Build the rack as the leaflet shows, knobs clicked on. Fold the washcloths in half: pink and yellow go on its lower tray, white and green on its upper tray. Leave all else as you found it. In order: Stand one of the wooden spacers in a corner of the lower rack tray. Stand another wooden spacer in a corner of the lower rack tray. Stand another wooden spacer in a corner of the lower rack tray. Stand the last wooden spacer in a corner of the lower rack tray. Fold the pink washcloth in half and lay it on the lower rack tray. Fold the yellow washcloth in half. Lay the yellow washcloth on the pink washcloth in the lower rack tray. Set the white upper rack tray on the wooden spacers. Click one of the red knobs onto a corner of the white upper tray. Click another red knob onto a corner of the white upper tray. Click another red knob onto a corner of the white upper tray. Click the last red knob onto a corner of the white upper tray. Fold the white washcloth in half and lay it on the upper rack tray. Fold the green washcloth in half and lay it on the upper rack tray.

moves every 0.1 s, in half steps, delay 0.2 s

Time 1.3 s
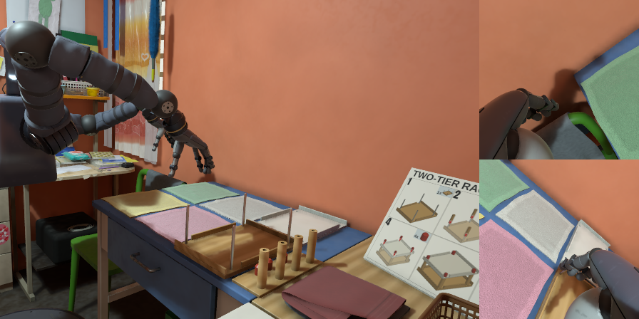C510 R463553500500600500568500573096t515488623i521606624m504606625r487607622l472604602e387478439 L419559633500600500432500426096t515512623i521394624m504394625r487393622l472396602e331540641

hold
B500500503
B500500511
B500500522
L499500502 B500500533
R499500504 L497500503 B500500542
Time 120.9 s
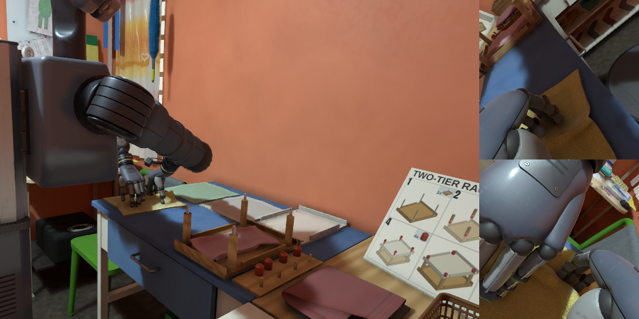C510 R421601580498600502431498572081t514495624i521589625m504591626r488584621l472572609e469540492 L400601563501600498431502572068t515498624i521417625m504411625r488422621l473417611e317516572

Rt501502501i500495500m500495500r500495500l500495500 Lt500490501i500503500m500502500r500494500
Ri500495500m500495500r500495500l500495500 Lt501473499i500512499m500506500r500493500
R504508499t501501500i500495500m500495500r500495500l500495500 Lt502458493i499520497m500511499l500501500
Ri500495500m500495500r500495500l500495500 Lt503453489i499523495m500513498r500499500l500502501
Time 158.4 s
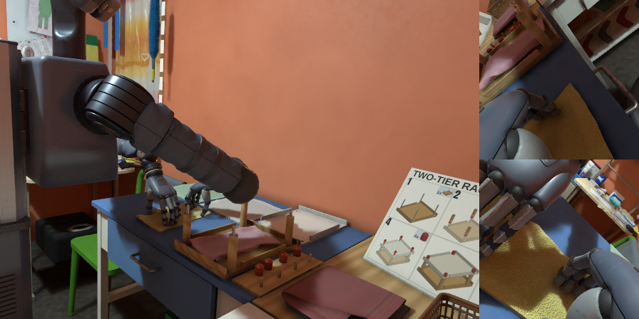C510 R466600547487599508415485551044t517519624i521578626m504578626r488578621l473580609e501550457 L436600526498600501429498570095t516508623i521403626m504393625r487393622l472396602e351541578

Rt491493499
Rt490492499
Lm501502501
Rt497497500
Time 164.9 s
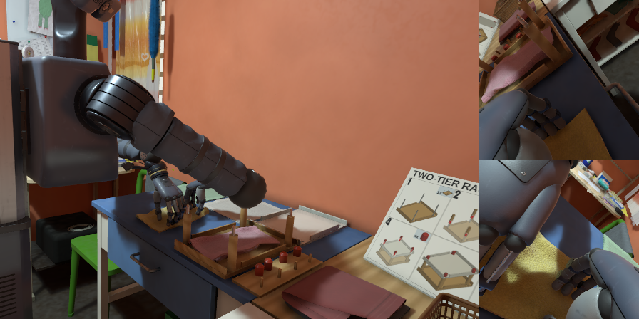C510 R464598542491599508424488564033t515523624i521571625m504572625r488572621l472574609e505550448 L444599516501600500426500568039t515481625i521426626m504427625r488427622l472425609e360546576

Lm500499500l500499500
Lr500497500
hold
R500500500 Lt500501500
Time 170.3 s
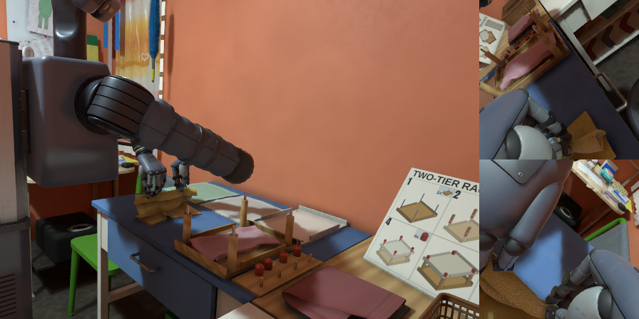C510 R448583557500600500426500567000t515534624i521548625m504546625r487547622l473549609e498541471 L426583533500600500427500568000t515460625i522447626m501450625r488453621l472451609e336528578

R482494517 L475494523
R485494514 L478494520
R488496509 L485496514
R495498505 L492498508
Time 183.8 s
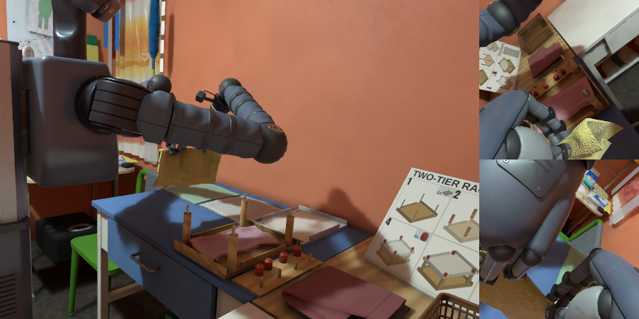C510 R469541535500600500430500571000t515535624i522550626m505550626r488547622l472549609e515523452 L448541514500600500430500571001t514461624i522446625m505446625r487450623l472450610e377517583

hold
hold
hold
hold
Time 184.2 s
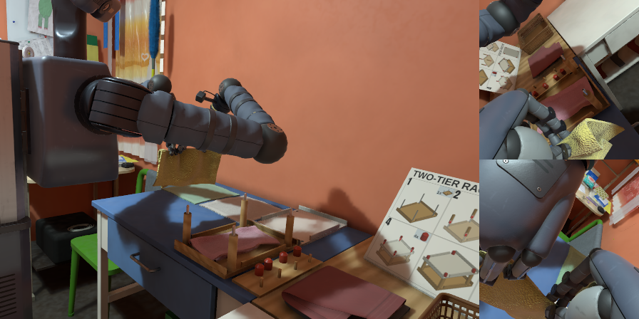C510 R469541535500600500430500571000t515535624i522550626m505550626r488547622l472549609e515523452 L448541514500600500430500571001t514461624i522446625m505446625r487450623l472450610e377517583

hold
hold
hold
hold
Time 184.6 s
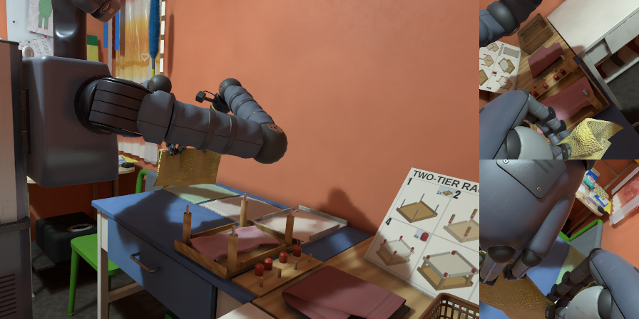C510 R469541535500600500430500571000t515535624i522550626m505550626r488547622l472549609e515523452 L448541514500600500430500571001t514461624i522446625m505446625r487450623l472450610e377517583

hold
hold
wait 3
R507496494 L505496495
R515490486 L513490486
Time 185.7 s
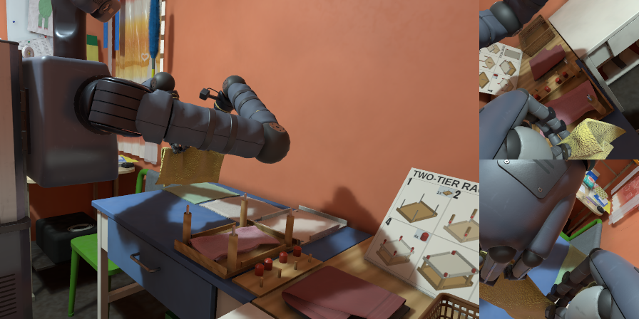C510 R473538531500600500430500571000t515535624i522550626m505550626r488547622l472549609e517522449 L453538510500600500430500571001t514461624i522446625m505446625r487450623l472450610e382516582

R543480458 L545482459
R545486459e511486456 L545486457
R547492459 L545492457
R547496457 L547496457e552486470
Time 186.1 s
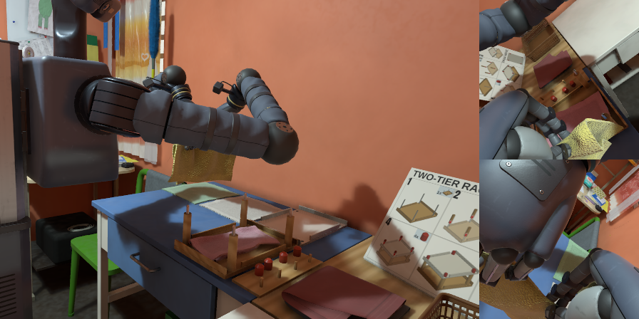C510 R483533521500600500430500571000t515535624i522550626m505550626r488547622l472549609e520520439 L463534501499600500429500571001t514461624i522446625m505446625r487450623l472450610e397512577

R546498455 L547498457e550486468
R547498457 L547498457e547488467
R547500457 L547500457
R547502457 L547502457
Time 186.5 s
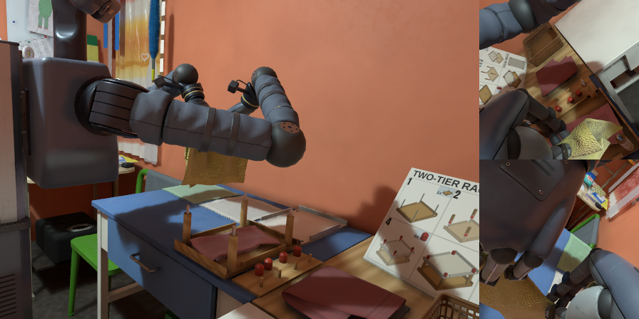C510 R494533512500600500430500571000t515535624i522550626m505550626r488547622l472549609e521519428 L473533491499600500429500571001t514461624i522446625m505446625r487450623l472450610e409508570

R547506457 L547506457
R545508457 L545506457
R541510460 L541510460
R536512464 L536512464e527484468
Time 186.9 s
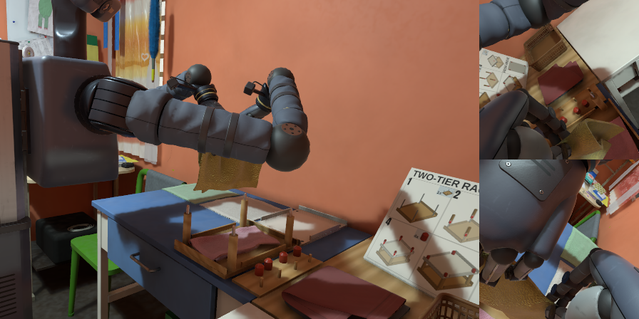C510 R504533502500600500430500571000t515535624i522550626m505550626r488547622l472549609e521519418 L484534481499600500429500571001t514461624i522446625m505446625r487450623l472450610e420507561

R529512470 L527512470e519472477
R521510478499500498500 L521510478e515470479
R513506486 L515508486e506476490
R508504492 L508504492e504482493
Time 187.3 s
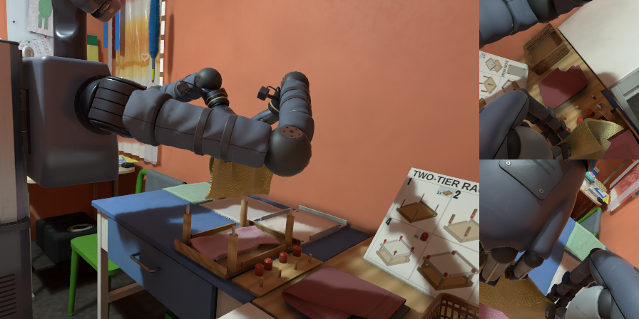C510 R512536494500600500430500571000t515535624i522550626m505550626r488547622l472549609e520520410 L491536474499600500429499571001t514461624i522446625m505446625r487450623l472450610e426504554

R503502497 L503500497e503490495
hold
hold
L498500501
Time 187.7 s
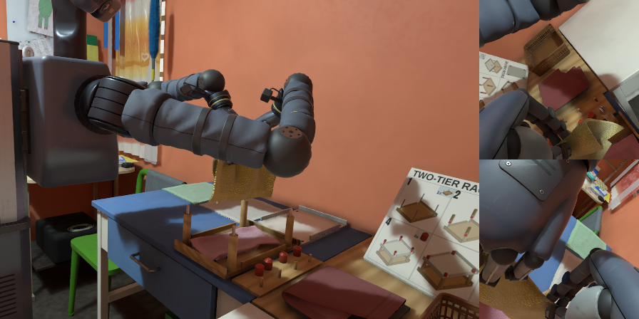C510 R514537493500600500430500571000t515535624i522550626m505550626r488547622l472549609e520520408 L493537472499600500429500570001t514461624i522446625m505446625r487450623l472450610e428500552

hold
hold
hold
hold
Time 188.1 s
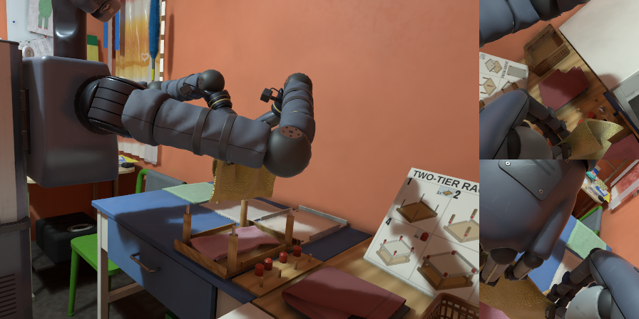C510 R513537493500600500430500571000t515535624i522550626m505550626r488547622l472549609e520520408 L493537472500600500429500571001t514461624i522446625m505446625r487450623l472450610e427500552

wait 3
R500500500
hold
R502502499 L502502499
R503506497 L503508497e501496498
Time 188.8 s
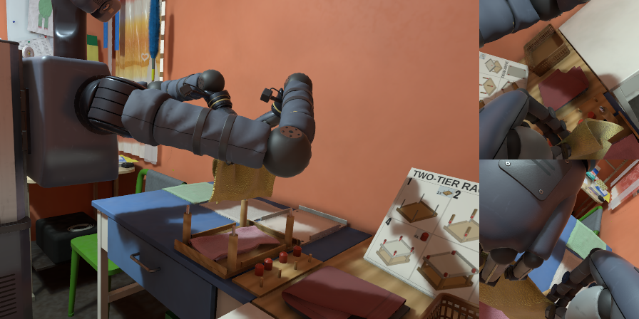C510 R513537493500600500430500571000t515535624i522550626m505550626r488547622l472549609e520520408 L493537472500600500429500570001t514461624i522446625m505446625r487450623l472450610e427500552

R506516492498500499500 L506516492498500499500e503490495
R511528485495500495500 L511526485497500495500e503494495
R514536482495500495500 L514536482495500495500e505512495
R516540481495500495500 L514540482495500495500
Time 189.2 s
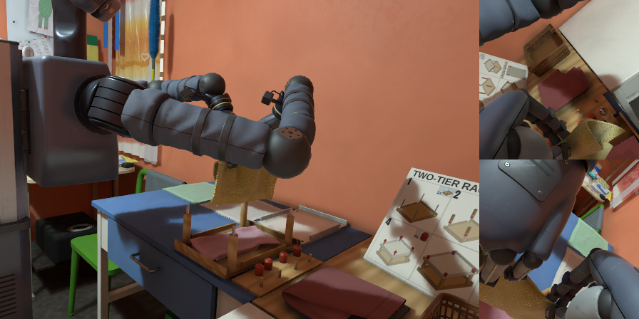C510 R515539492501600499430502571000t515535624i522550626m505550626r488547622l472549609e520520407 L494540471500600499429501570001t514461624i522446625m505446625r487450623l472450610e428499552

R516540481494500493500 L516542481494500493500
R516540481494500493500 L516540481494500493500
R516540481494500493500 L514540484494500493500
R514540484492500494500 L514540484494500491500e506546490
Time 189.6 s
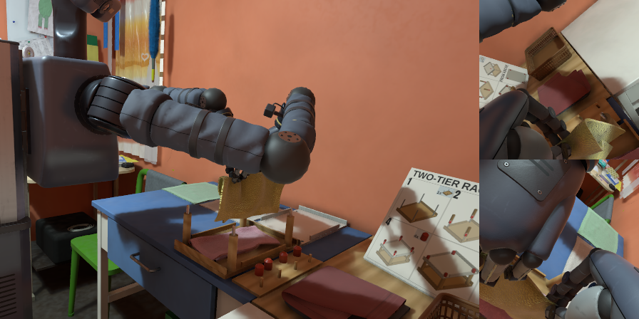C510 R518548487506600494430508571000t515535624i522550626m505550626r488547622l472549609e519522403 L498549467505600494429507570001t514461624i522446625m505446625r487450623l472450610e429503550

R514538484492500492500 L514540482492500492500
R514536484494500491500 L512536484492500494500
R511532487494500493500 L511532487494500493500
R510526489495500495500 L510526489494500493500
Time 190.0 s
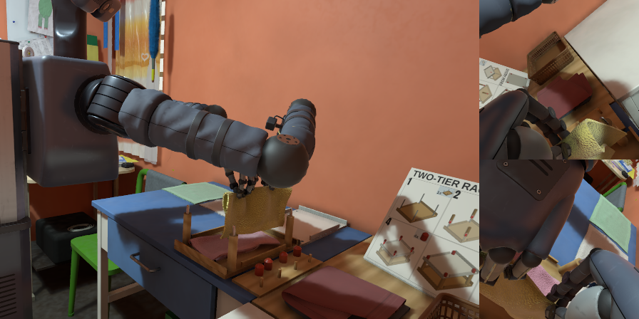C510 R522557483511599489430516570000t515535624i522550626m505550626r488547622l472549609e518523401 L501558463510599489430515570001t515461623i522446626m505446625r487450623l472450610e430513548

R506520492495500497500 L508520492
R505512495497500497500 L505512497497500497500
R501506498 L501506498
hold
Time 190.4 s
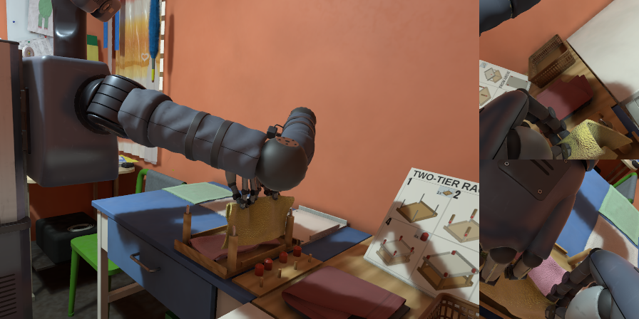C510 R524562481514598485431520569000t515535624i522550626m505550626r488547622l472549609e517524399 L504563460513598485431520569001t515461623i522445626m505446625r487450622l472450610e430518547

hold
L500500500
hold
hold
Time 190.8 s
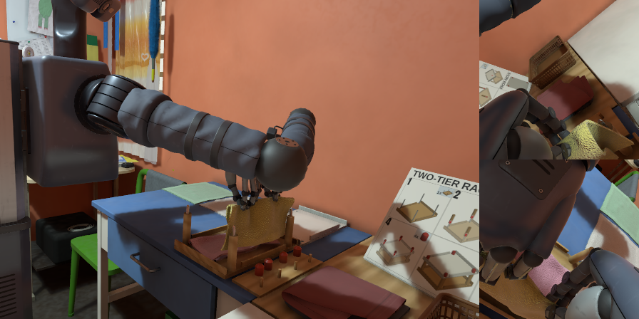C510 R524563481515598485431521569000t515535624i522550626m505550626r488547622l472549609e517525399 L504564460514598485431521569001t515461623i522445626m505446625r487450622l472450610e430519547

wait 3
R500500500
hold
hold
R498504501 L498504501
R499508502498500499500 L496508501499500498500
R497516503497500497500 L495516503497500497500
R493522506497500495500 L493522506495500495500
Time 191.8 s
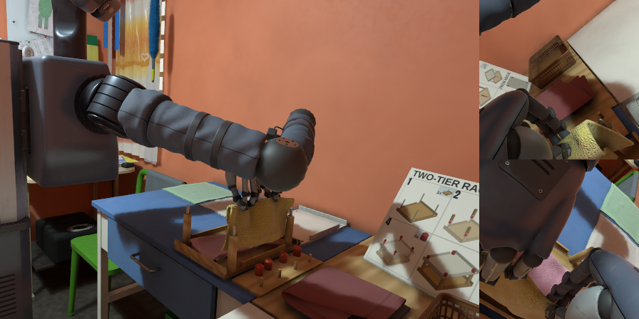C510 R524564481515598485431521569000t515535624i522550626m505550626r488547622l472549609e517525399 L504564460514598485431521569001t515461623i522445626m505446625r487450622l472450610e430519547

R489524507495500495500 L491524506495500495500
R486524510495500495500 L488524509495500495500e483534513
R485520512495500495500m501486493e503502512 L485522512495500495500e475542517
R483518513495500495500 L481518513495500495500e474540517
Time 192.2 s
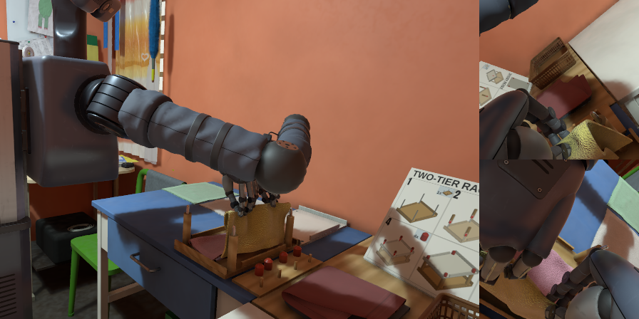C510 R523568482518597482432525569001t515535624i522550626m505551626r488547622l472549609e517526400 L503568461517597482432525569001t515461623i522445626m505446625r487450622l472450610e428524549

R481514515497500495500t506542477i496475487 L481514515495500495500e474528519
R479514516497500495500t506543477 L479514516495500495500e474524519
R479514514495500495500m504486493 L479514514497500497500
R479514514495500495500 L479514516497500497500
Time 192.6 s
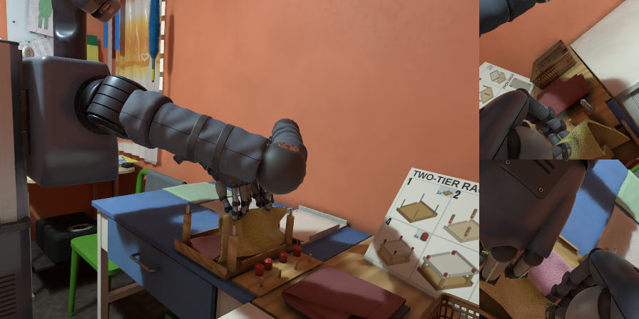C510 R519572485522595478433531568000t515535624i522550626m501550626r488547622l472549609e518527404 L498573464521595478433531567000t515461623i522445626m505446625r487450622l472450610e422532553

R481512515497500497500 L481514515495500497500
R479514516497500497500t506544476m503485492 L481514513495500497500
R479514516497500497500i496475487 L479514514497500497500
R481514515497500497500 L479514514497500497500
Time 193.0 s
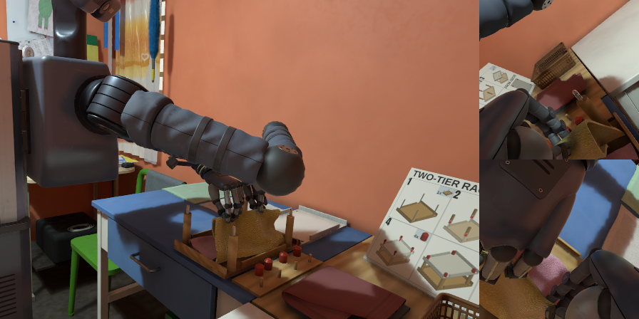C510 R515575488525594475434535567001t515534625i522550625m503550626r488547622l472549609e518529408 L494576467524594475433535566000t515461623i522445626m505445625r487450622l472450610e417536557

R481514515497500497500 L481516515497500497500
R481516513497500497500 L481516515497500497500
R483518513497500497500 L483516515497500497500
R483518515497500497500 L483518513497500497500
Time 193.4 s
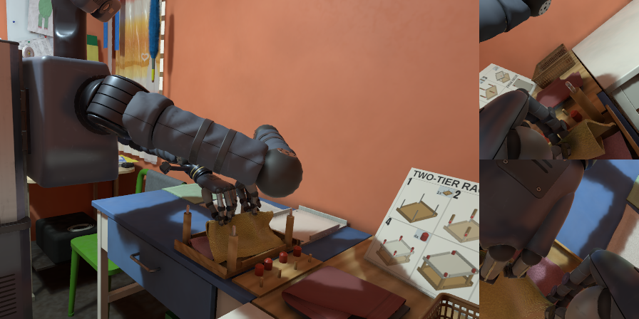C510 R511578491527593473435538566001t515534625i522549625m504550627r488547622l472549609e518531412 L490579470526593473434538565000t515461623i522445626m505445625r487450622l472450610e411540560

R483518515497500497500 L483520513
R485520512 L485520514498500499500
R485520512498500499500 L485520512498500499500
R485520512497500497500 L485520512498500499500
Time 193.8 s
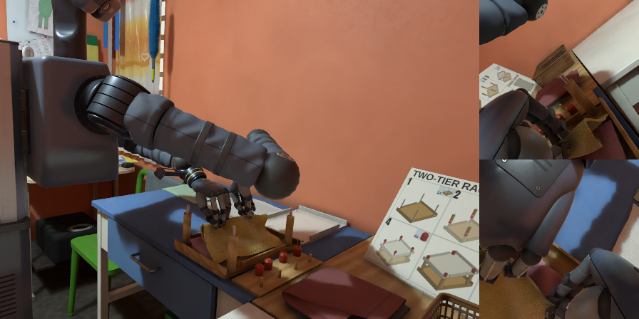C510 R507583494529591471436541565000t515534625i522549625m504550626r488547622l472549609e518534416 L486583474529591471435541564000t515461623i522445626m505445625r487450622l472450610e405543563

R485520512 L485520514497500497500
R487520512 L485522512
R487520514499500498500 L487522512
R488522511 L488520511
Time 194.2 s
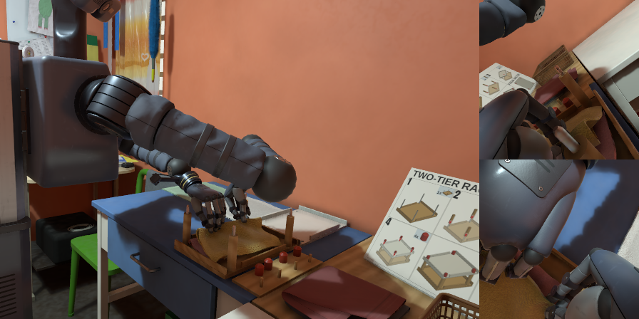C510 R504587497531590469437543564000t515534625i522549625m504550626r488547622l472549609e517536420 L483588476530590469436543564000t515461623i522445626m505445625r487450623l472450610e400545565

R490520511 L490520511
R490518509 L492518508
R493512506 L493512506
R497506503 L495508503
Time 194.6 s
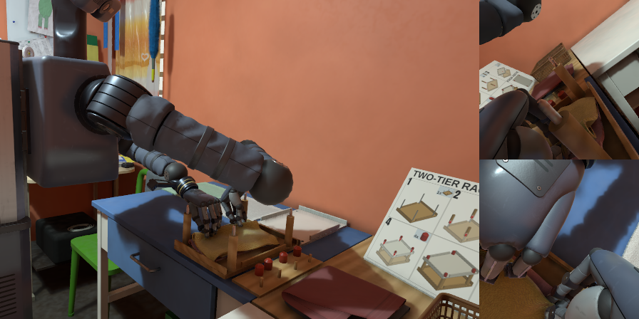C510 R502592499531590469437544564000t515534625i522549625m504550626r488547622l472549609e516539423 L481592479530590469436543564000t515461623i522445626m505445625r487450623l472450610e397547566

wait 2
R500500500
hold
Rt506543477i496476487 Lt506463480
R500500500501500502500t504533485i498485492m501492494r499505500l499504500 Lt504473487i498516493m499507496r500498499l500496500
R500498500501500504500t501513495i499502498m500505498r499512500l499510500 L500498500501500502500t502493497i499502498m499498499r500491499l499490500
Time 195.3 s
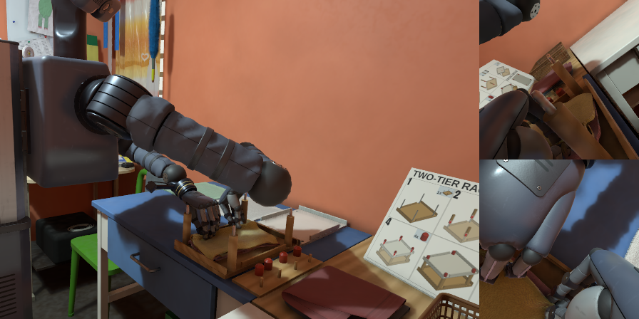C510 R501593500531590469437544564000t515534625i522549625m504550626r488547622l472549609e515540424 L480594479530590469436543564000t515461623i522445626m505445625r487450623l472450610e396547566

Rt500497499i500513500m500513499r500516500l500516500 Lt501508501i499492500m499491500r500484501l499483501
R500498500t500493500i501516501m500513499l500511500 Lt501510501i500491500m500491500r500488500l500488500
R500498500t500491501i500512500m500511500r501507500l500507500 L500498500t501511501i500491500m500492500l501494499
R500496500t500495501i500504500m500504500r500503500l501504500 L500496500t500506501i500496500m500497500r500499499l501498499
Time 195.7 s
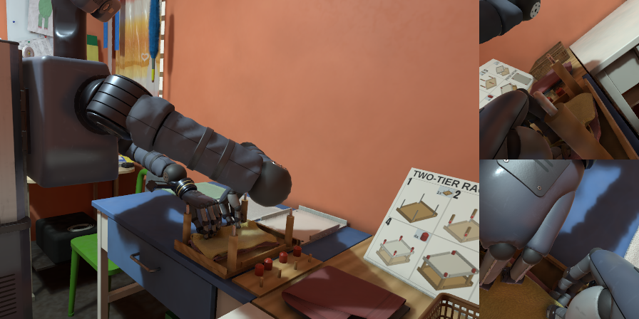C510 R501593500530590469436543564005t515537623i521556625m504556625r487557622l471558609e515540424 L480594479529591469436543564005t514462623i521442625m504441625r487441622l471440610e396546566

R500496500t500499500i500499499 L500496500t500504501i500499500
R500496500t500496500i500502500m500503500r500505500l501506500 L500496500502500499500t500507500i500497500m500497500r500496500l501494500
R498494501502500501500i500504500r500505500l500505500 L499492502502500501500t500508500i500496500m500496500r500495500
R499490502t500496500 L499490502503500503500t499507500l500496500
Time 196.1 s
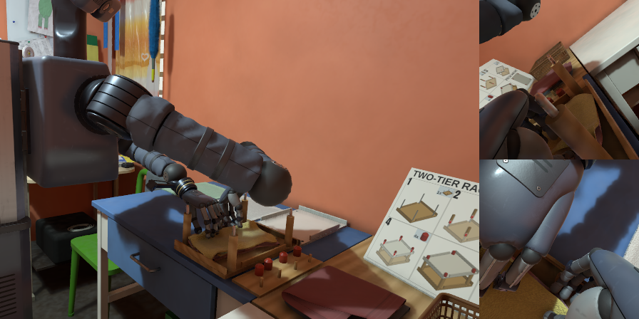C510 R501593500530590469436543564022t515529624i521566625m504566625r487564622l472566609e515540424 L480593479529590469436543564021t515471624i521435625m504434625r487435622l472434609e396546566

R499486502502500501500 L499488502t499505500
R499482502t500498500m500501500r500502500l500502500 L498484501i500499500m500499500r500499500l500499500
R498478501503500503500m500501500r500501500 L498478501503500503500t500499500l500499500
R496470501506500507500t500498500i500502500m500502500r500502500l500502500 L498470501506500507500i500498500m500498500r500498500l500498500
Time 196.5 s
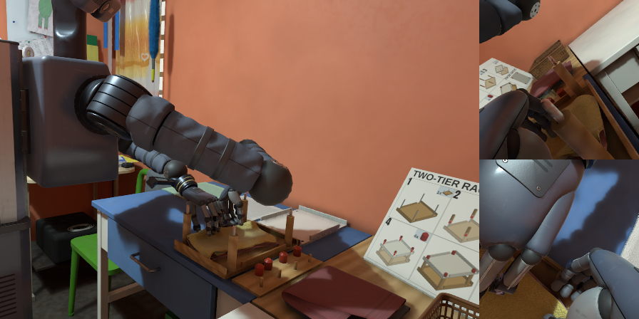C510 R501590500529591471436541565030t515525624i521569625m504569625r487569622l472571609e516539423 L480591480528591471435540565033t515479624i521431625m504431625r487430622l472429609e397545567

R496458501509500510500 L499456502508500508500
R499446502511500512500t500498500m500502500r500502500l500501500 L499444502511500512500l500498500
R499440502514500513500l500501500 L498440501514500515500i500499500e539434506
R500440500514500515500i500501500l500501500 L498438501516500514500t500501500m500499500r500499500
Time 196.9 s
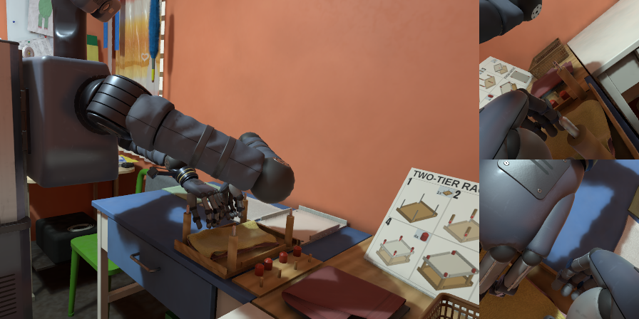C510 R500584501524594475434535567033t515523624i521571625m504571625r487571622l472573609e516537422 L479584480524594475434535566034t515478624i521429625m504429625r487428622l472427609e399540568

R503440497514500515500 L501438502516500514500l500499500
R507442496514500513500 L503442505514500515500
R521450492511500512500 L508448516512502513500
R534458487509500510500 L513452528509500510500
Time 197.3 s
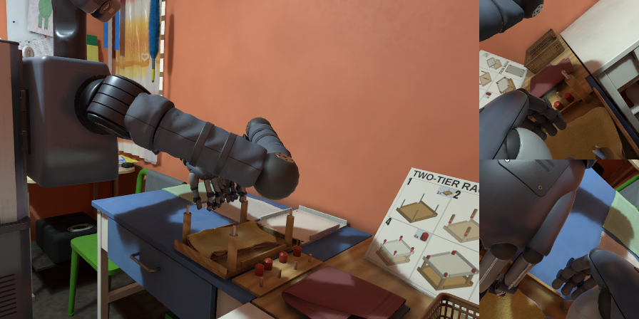C510 R500571501514598486431520570035t514522624i521572625m504572625r487573622l472574609e518534417 L479571481514598486430520569035t515478624i521428626m504428625r487427622l472426609e407526569

R542462485508500508500e504478474 L516460529508500508500
R545466482506500507500 L516466529506500507500
R546466480506500507500 L516468529506500507500
R545468482506500507500 L516468529506500507500
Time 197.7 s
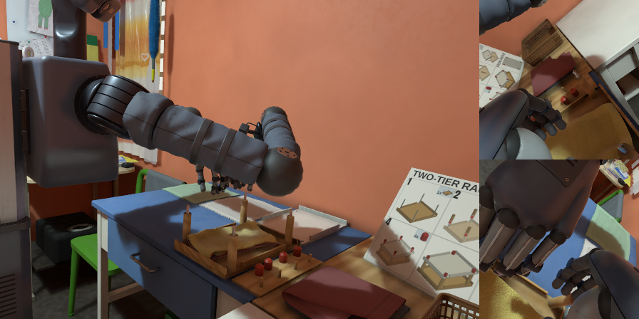C510 R506561499507600494430509571035t514522624i521572625m504572625r487573622l472574609e518530412 L481561486506600493429509570035t515479624i521428626m504428625r487427622l472425609e411514569

R541470483505500505500 L513472528505500505500
R536474487505500505500 L510478524505500505500
R526482489 L508482516
R515490494501500502500 L504488509502500501500
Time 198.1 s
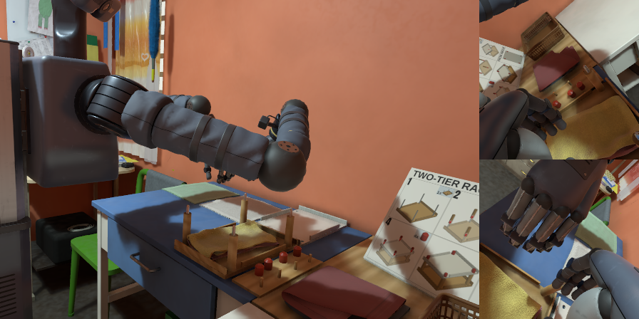C510 R516553495502600498430503571035t514522624i521572625m504572625r487573622l472574609e519527408 L484554493501600498429502571035t515479624i521428626m504428625r487427622l472425609e411509569

R506496498
hold
L500500500
hold
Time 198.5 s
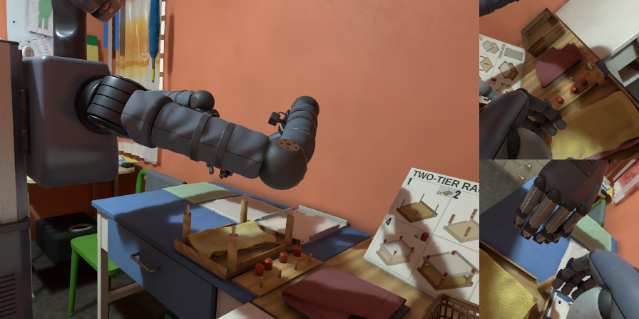C510 R520551494500600500430500571035t514522624i521572625m504572625r487573622l472574609e519526408 L485551495499600500429500571035t515479624i521428626m504428625r487427622l472425609e412507569

L500500500 B501500500
B509500500
R500500500 B522500500
B537500501
